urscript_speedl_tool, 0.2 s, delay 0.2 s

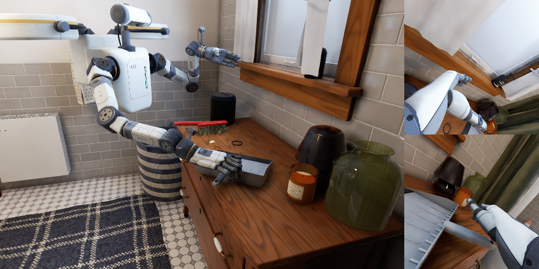R 87 427 679, 49 87 -6, 79 -47 -39, 0, tips 64 96 80, 23 81 105, 5 85 111, -14 78 106, -32 69 92. L 125 88 1229, 40 15 -90, -89 -16 -42, 96, tips 15 12 123, 21 -106 124, 4 -106 125, -13 -107 122, -28 -104 102. Camera 470, 0 37 93, 100 -1 0

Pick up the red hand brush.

speedl(in_tool([-0.010, -0.030, 0.057, 0.00, -0.02, 0.00]), a=5) # right
rq_move(255) # right
set_thumb([0.000, 0.000, 0.000]) # right
set_index([0.000, 0.000, 0.000]) # right
set_middle([0.000, 0.000, 0.000]) # right
set_ring([0.000, 0.000, 0.000]) # right
set_little([0.000, 0.000, 0.000]) # right
speedl(in_tool([0.000, 0.000, 0.000, 0.00, 0.00, 0.00]), a=5) # left
rq_move(0) # left
set_thumb([0.000, 0.000, 0.000]) # left
set_index([0.000, 0.000, 0.000]) # left
set_middle([0.000, 0.000, 0.000]) # left
set_ring([0.000, 0.000, 0.000]) # left
set_little([0.000, 0.000, 0.000]) # left
